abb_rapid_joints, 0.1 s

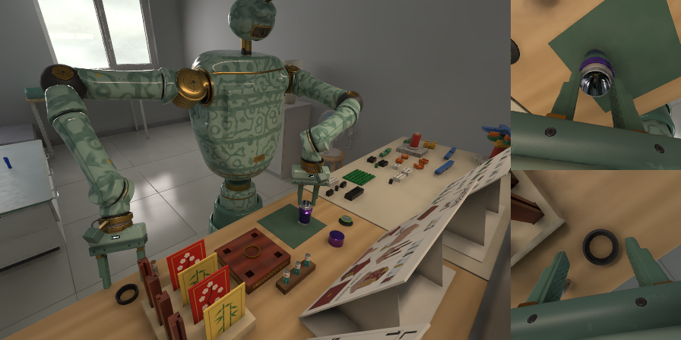R joints 37 102 -77 109 -135 30 56, 329 -578 50, 37 -16 -91, -43 -90 -2, 67. L joints 87 4 -99 86 -128 95 8, 435 -44 88, -1 0 -100, -73 -69 1, 34. Torso joints 317. Base. Camera 824 -609 533, -67 59 -45, 66 76 1
T_ROB_R: MoveAbsJ [37.4,102.3,-76.6,109.4,-134.7,30.4,55.8], vmax, fine, tool0;
T_ROB_R: g_MoveTo 66.6;
T_ROB_L: MoveAbsJ [87.2,3.9,-99.1,85.8,-128.2,95.0,8.1], vmax, fine, tool0;
T_ROB_L: g_MoveTo 33.8;
Set_torso [317.4];
Set_base [0.0,0.0,0.0];

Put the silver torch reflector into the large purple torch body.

T_ROB_L: MoveAbsJ [87.1,3.9,-99.2,85.6,-128.1,95.0,8.0], vmax, fine, tool0;
T_ROB_L: g_MoveTo 48.8;
